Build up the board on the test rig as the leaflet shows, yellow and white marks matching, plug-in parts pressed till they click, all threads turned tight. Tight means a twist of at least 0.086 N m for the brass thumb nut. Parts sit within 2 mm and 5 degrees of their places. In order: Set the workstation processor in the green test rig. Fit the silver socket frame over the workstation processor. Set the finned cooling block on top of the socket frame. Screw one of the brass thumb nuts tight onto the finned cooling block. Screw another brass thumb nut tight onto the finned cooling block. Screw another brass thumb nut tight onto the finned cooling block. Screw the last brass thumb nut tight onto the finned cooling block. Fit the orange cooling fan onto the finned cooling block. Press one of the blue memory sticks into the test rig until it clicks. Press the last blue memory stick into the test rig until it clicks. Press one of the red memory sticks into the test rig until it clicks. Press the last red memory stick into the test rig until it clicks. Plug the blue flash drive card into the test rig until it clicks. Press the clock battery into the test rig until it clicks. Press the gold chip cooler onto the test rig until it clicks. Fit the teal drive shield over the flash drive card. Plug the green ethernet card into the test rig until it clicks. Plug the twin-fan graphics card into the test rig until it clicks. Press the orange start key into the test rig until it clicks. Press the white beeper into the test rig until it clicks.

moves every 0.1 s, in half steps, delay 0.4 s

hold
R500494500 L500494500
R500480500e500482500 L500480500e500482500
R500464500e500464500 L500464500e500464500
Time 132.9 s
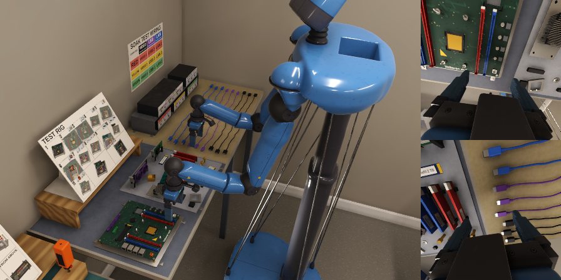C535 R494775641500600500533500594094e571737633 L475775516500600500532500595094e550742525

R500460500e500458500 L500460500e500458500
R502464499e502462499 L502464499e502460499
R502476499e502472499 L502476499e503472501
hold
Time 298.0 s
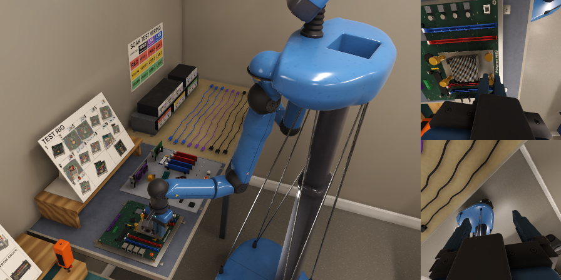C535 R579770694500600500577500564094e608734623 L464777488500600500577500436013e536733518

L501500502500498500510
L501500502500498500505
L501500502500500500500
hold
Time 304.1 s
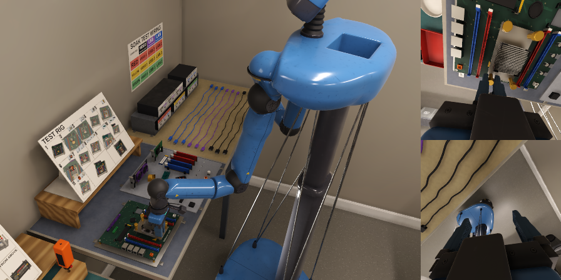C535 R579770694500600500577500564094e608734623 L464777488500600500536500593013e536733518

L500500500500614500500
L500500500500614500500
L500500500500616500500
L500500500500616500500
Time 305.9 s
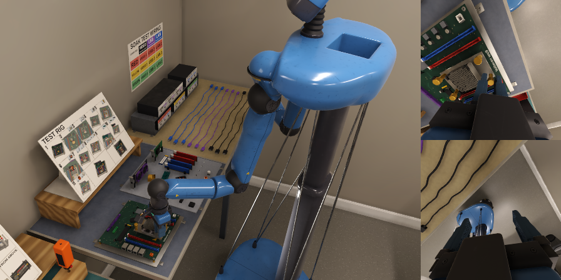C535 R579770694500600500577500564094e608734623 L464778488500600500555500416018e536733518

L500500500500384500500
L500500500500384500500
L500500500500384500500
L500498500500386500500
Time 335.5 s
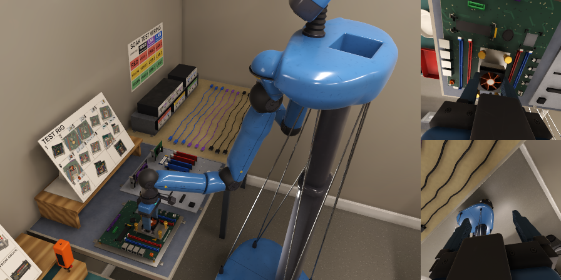C535 R580770695499600500577501564094e608734623 L454775498499600500533500595049e528731519

L500514500
L500508500
L500504500
L500502500
hold
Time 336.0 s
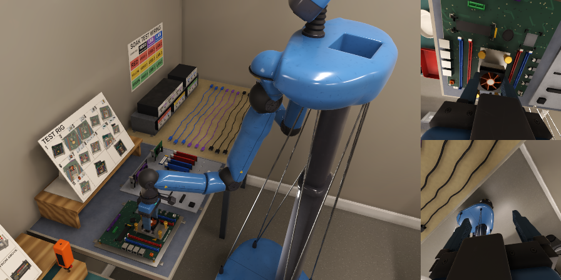C535 R580770694499600500577501564094e608734623 L454775498500600500533500595049e529732519

hold
L500502500499500498510
L500502500499500498506
hold
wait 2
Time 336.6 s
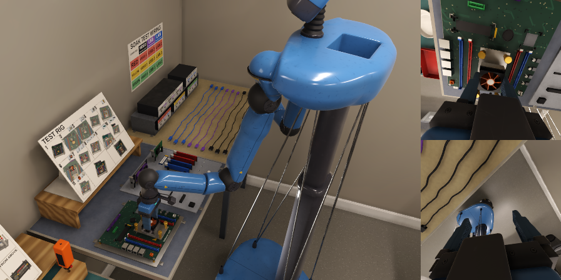C535 R580770694500600500577500564094e608734623 L454775498499600500533500595049e529732519

hold
hold
hold
L501476502
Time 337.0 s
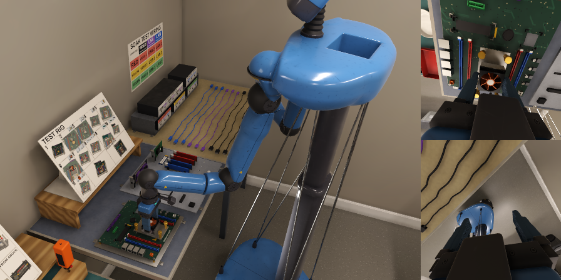C535 R579770694500600500577500564094e608734623 L453776498500600500533500595055e529732519

L501458508500500500495
L508466542
L516484580500500500488
L518496602
L520502612502500499493
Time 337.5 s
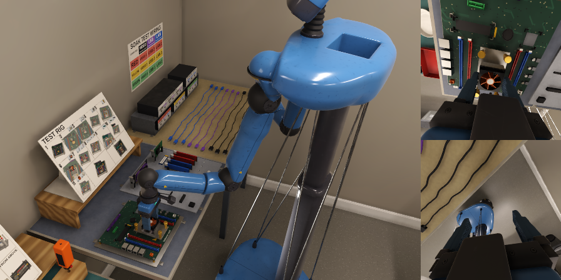C535 R579770694500600500577500564094e608734623 L454772499500600500533500595055e528731519

L521506616
L521508614502500499493
L521508614
L521508616500500500493
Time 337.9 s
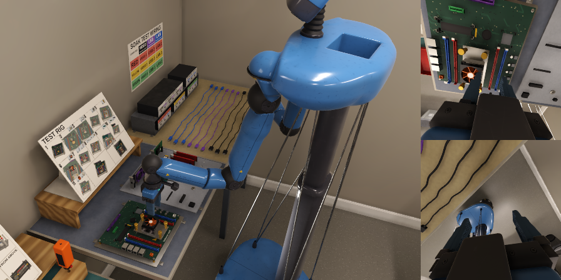C535 R579770694500600500577500564094e608734623 L456769514500600499532501595043e532733523

L521508616
L520508617
L519510615
L518510613
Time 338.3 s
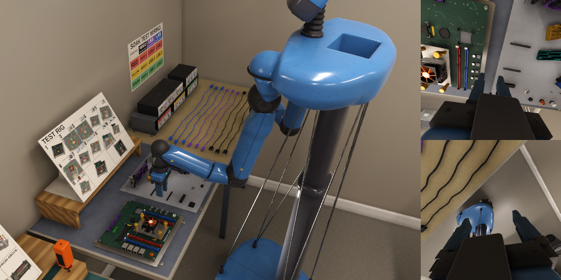C535 R579770694500600500577500564094e608734623 L461770539500600500532500595029e537733528

L518512609
L519512604
L516510592
L513508579
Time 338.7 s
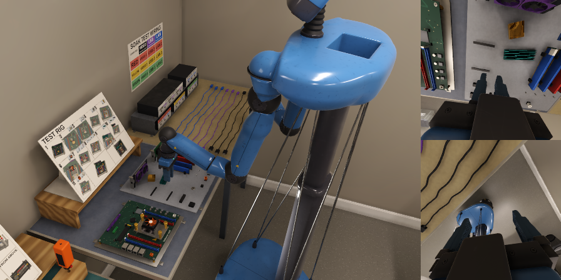C535 R579770694500600500577500564094e608734623 L466772568500600499532501595022e535733534

L508506559
L506504543
L504502522
L502500506
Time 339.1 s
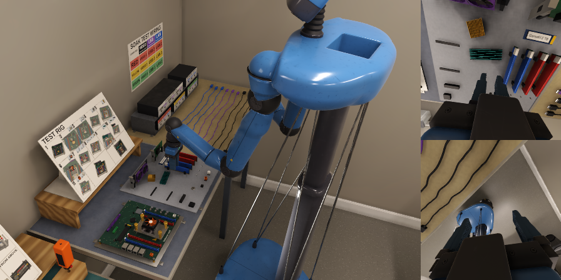C535 R579770694500600500577500564094e608734623 L470775590500600499532501595022e531731542

hold
hold
hold
hold
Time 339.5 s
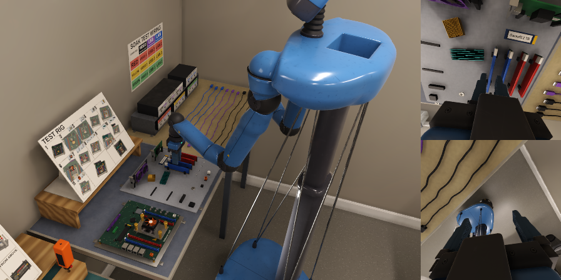C535 R579770694500600500577500564094e608734623 L471776598500600499532501595022e530730545

L500516500
L497532499
L499534498
L500528500
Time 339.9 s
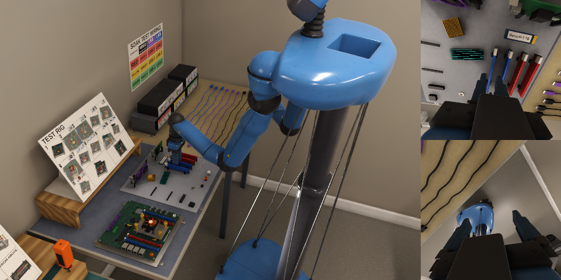C535 R579770694500600500577500564094e608734623 L471776598500600500532500595022e530730545

L500526500
L500522500
L502514499
hold
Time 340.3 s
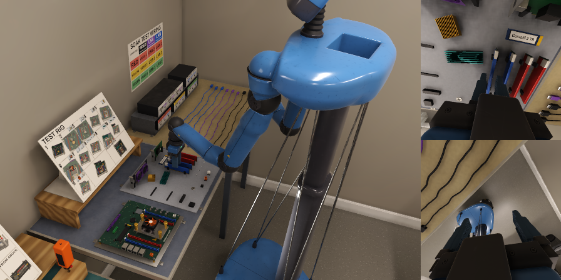C535 R579770694500600500577500564094e608734623 L471782597500600499532500595022e530730545

hold
hold
L500498500500500500478
hold
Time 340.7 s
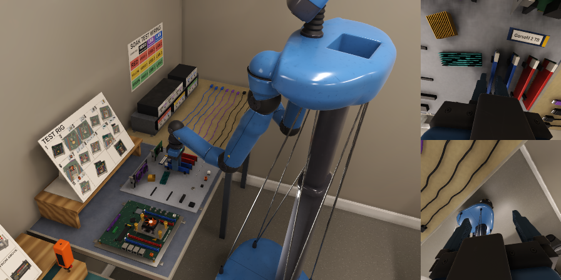C535 R579770694500600500577500564094e608734623 L471786598500600499533500595022e530730544

hold
L500500500
hold
hold
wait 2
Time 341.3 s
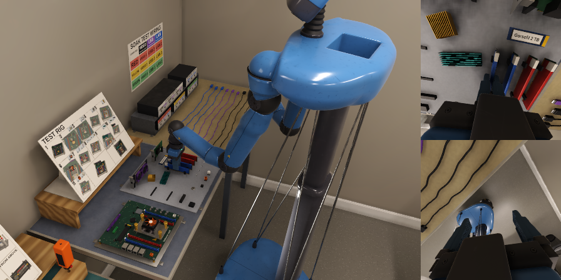C535 R579770694500600500577500564094e608734623 L471786598500600500533500595006e530730544

L499478498
L500458494
L495456465
L491466433
L487478406
L486488392500500500500
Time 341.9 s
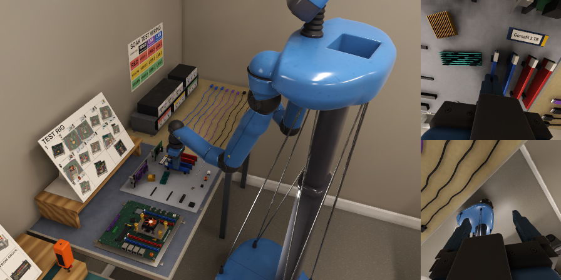C535 R579770694500600500577500564094e608734623 L471782597500600500532500595005e530730544

L486492387
L484494386
L484494386
L485494388
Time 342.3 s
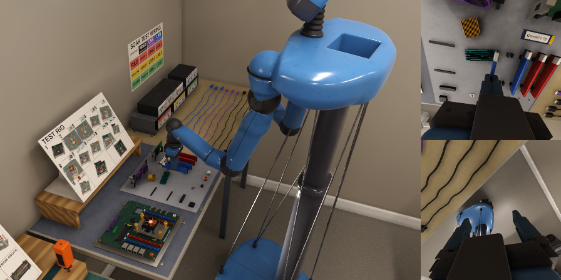C535 R579770694500600500577500564094e608734623 L469776584500600500532500595005e533732538

L485496388
L484496386
L485496390
L486496398
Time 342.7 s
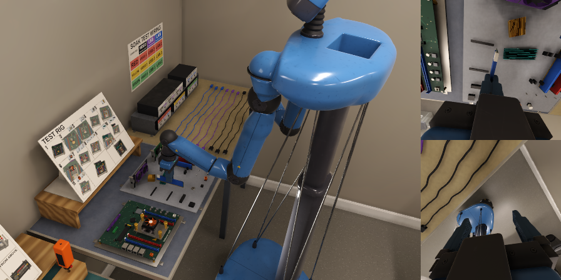C535 R579770694500600500577500564094e608734623 L466775559500600501533499595005e538733530

L488496413
L490498429
L492506452
L494514472
